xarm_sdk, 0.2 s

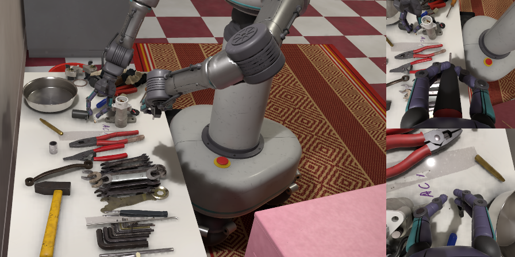R 403 -21 33, 40 35 -85, 91 -27 31, 9, tips 0 -10 96, 8 9 97, -8 10 97. L 274 163 166, -9 -66 -75, -99 13 0, 8, tips 0 11 95, 8 -6 94, -8 -12 96. Camera 475 1153 838, -24 -78 -58, -97 21 11
right.set_servo_cartesian([402.7, -20.7, 32.6, 159.7, -25.1, 82.1])
right.set_gripper_position(89)
right.move_thumb(0.0, -10.4, 96.3)
right.move_index(7.6, 9.3, 96.7)
right.move_middle(-7.6, 9.8, 96.7)
left.set_servo_cartesian([273.9, 163.0, 166.0, 179.8, -41.7, -97.2])
left.set_gripper_position(80)
left.move_thumb(0.0, 10.5, 95.4)
left.move_index(7.6, -5.6, 94.5)
left.move_middle(-7.6, -11.7, 96.0)

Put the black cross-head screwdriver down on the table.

right.set_servo_cartesian([402.0, -20.3, 25.2, 159.7, -25.1, 82.0])
right.set_gripper_position(87)
right.move_index(7.6, 9.4, 96.7)
right.move_middle(-7.6, 9.4, 96.9)
left.set_servo_cartesian([274.0, 163.0, 166.1, 179.8, -41.7, -97.1])
left.set_gripper_position(0)
left.move_thumb(0.0, -2.5, 89.3)
left.move_index(7.6, -1.5, 92.4)
left.move_middle(-7.6, 5.2, 88.0)
